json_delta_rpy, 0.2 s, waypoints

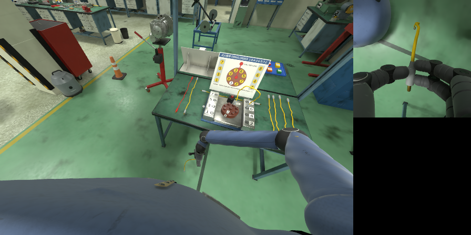R 505 -34 552, -1 -4 -100, 94 34 -2, 7, tips 0 -17 159, 15 12 161, -15 13 160. Base. Head 20 53. Camera 126 21 1632, 56 21 -80, 35 -94 0

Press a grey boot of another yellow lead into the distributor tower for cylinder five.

{"arm": {"position": {"x": 0.3, "y": 0.4, "z": 21.9}, "grip": 0.00, "thumb": {"thumb_x": 0.0, "thumb_y": 19.0, "thumb_z": -13.0}, "index": {"index_x": 0.0, "index_y": -16.0, "index_z": -10.0}, "middle": {"middle_x": 0.0, "middle_y": -16.0, "middle_z": -9.0}}, "base": {"forward": -0.2, "left": 0.2, "turn_left": 0.0}}
